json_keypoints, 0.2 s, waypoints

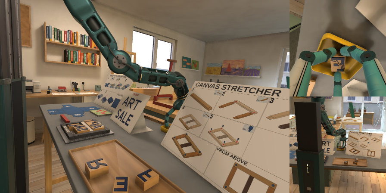R 588 -85 29, -4 4 -100, -99 -14 3, 44, tips 0 -12 152, 13 8 153, -56 32 153. Base. Camera 104 -654 271, 44 89 -14, 90 -43 7
{"arm": {"points": [593.1, -90.2, 148.6, 620.2, -80.5, 27.7, 556.5, -89.5, 29.9], "thumb": [0.0, -12.2, 152.1], "index": [13.0, 7.5, 152.6], "middle": [-55.5, 32.0, 153.2]}, "base": [0.0, 0.0, 0.000]}

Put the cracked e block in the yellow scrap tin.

{"arm": {"points": [593.4, -90.7, 158.5, 618.3, -80.8, 37.7, 558.3, -89.2, 39.9], "thumb": [0.0, -12.3, 152.0], "index": [7.1, 4.0, 151.9], "middle": [-56.7, 32.6, 153.0]}, "base": [0.0, 0.0, -0.001]}
